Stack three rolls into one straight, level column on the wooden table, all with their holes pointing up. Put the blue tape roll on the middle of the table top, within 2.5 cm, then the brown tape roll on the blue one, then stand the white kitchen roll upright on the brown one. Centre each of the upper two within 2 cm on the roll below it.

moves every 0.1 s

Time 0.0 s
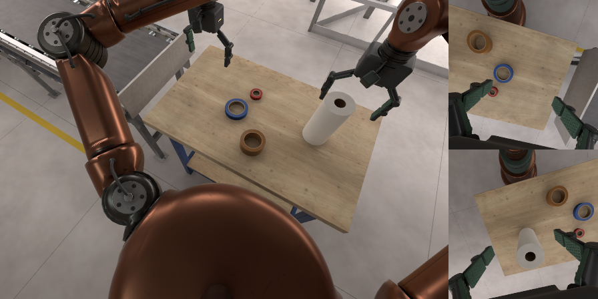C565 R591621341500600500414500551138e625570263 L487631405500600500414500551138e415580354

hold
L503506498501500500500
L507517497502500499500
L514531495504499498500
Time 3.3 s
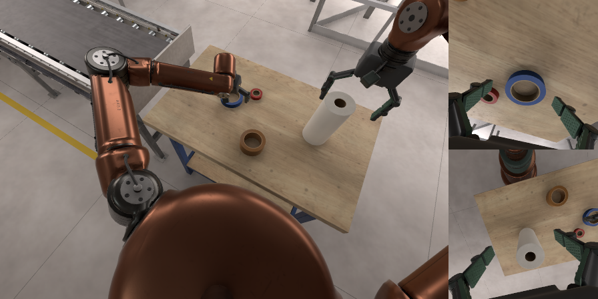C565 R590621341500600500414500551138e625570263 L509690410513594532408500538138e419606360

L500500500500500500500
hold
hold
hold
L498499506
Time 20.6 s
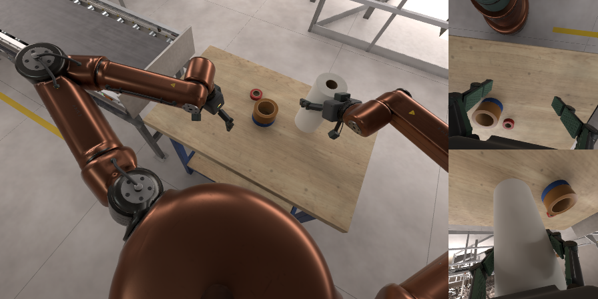C565 R588656377492564576401500489102e641600252 L491668363511598514422500563138e395592345

R437486527500503500500
R436486527500503500500
R435486527500503500500
R436487527501503500500
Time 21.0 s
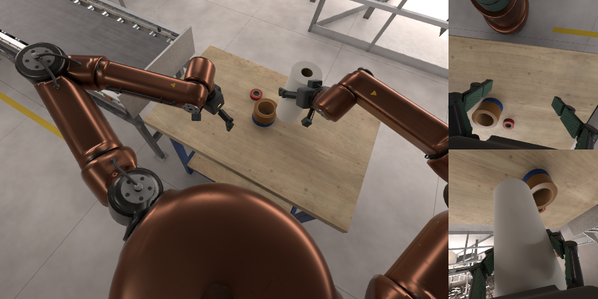C565 R567652386495565576400500493102e630598269 L491668363511598514422500563138e395592345

R439490525501503500500
R445496522
R459505516
R473513510
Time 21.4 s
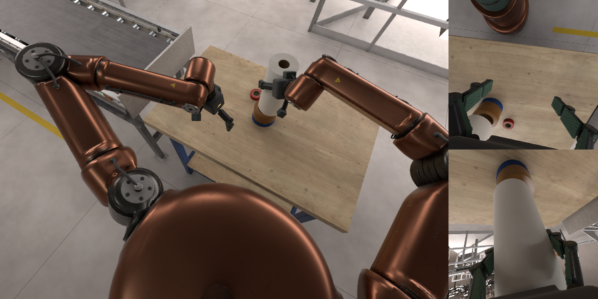C565 R550651393496564577400500495102e617597283 L491668363511598514422500563138e395592345

R488517505
R496516501500500500500
R499510500
hold
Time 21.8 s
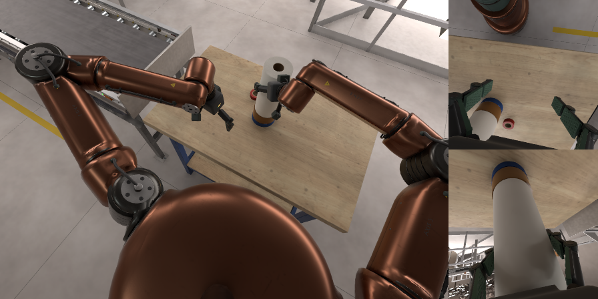C565 R548656395497564577400500495103e614600285 L491668363511598514422500563138e395592345

hold
R500502499
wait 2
R500502499500500500535
hold
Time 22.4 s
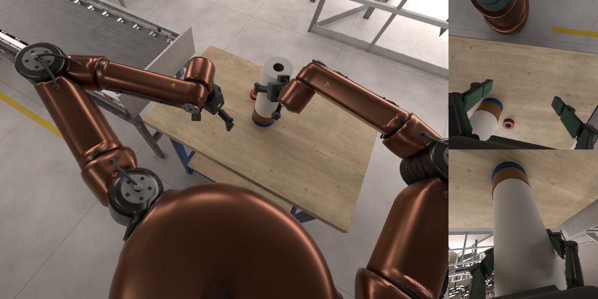C565 R548656394497564577400500495105e614600285 L491668363511598514422500563138e395592345

hold
hold
hold
hold
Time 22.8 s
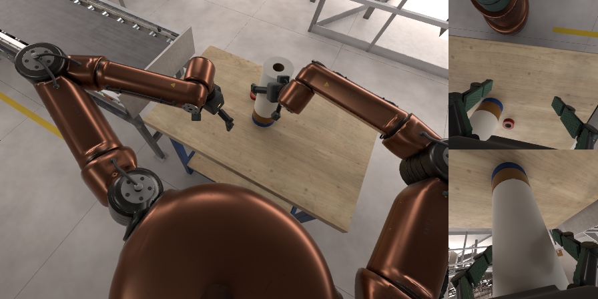C565 R548656394497564577400500495137e614601285 L491668363511598514422500563138e395592345

hold
hold
R500496495
R501489487
R501479476
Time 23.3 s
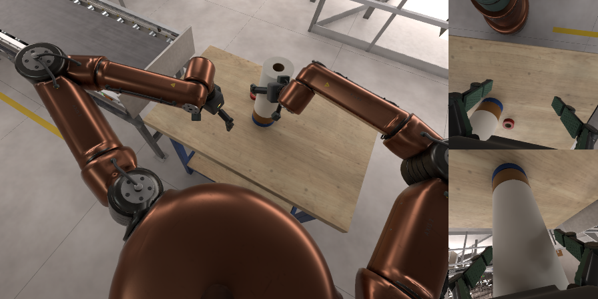C565 R548655393496564577400500495138e615600285 L491668363511598514422500563138e395592345

R502470465
R502464456
R503459451
R503456448
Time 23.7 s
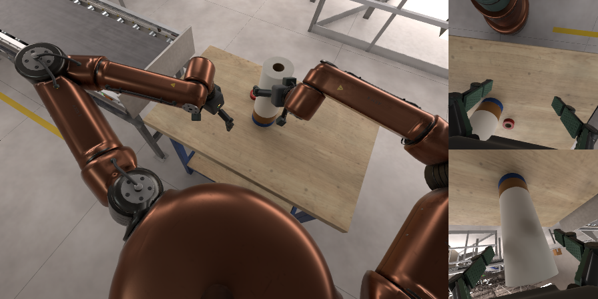C565 R549645381496564577400500495138e621592278 L491668363511598513422500563138e395592345

R503456447
R502460450
R502466456
R501475467
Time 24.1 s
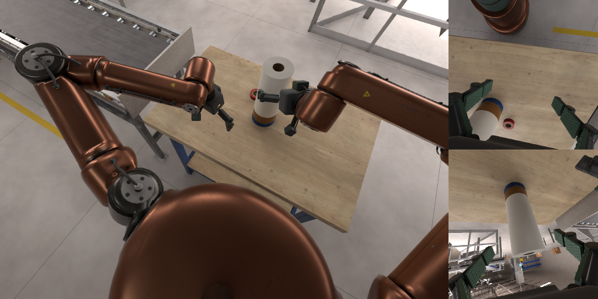C565 R549631364496564577400500495138e626583269 L491668363511598513422500563138e395592345

R501486481
hold
R500498498
hold
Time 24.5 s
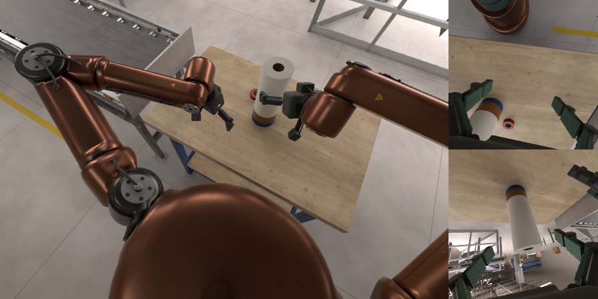C565 R550628359496564577400500495138e628580266 L491668363511598514422500563138e395592345

hold
hold
hold
hold
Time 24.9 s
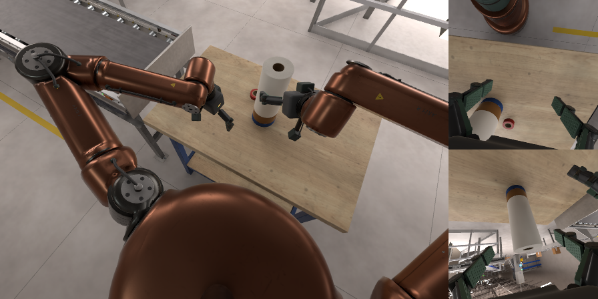C565 R549628359497564577400500495138e628580266 L491668363511598514422500563138e395592345

hold
hold
hold
hold
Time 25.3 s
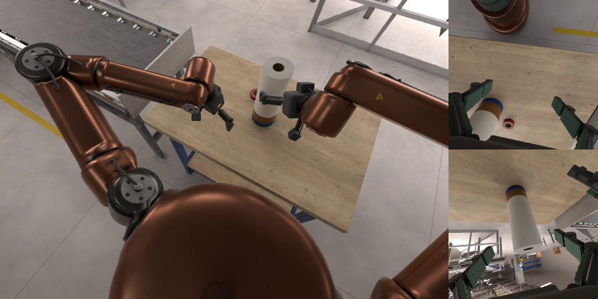C565 R549628359497564577400500495138e628580266 L491668363511598514422500563138e395592345

done
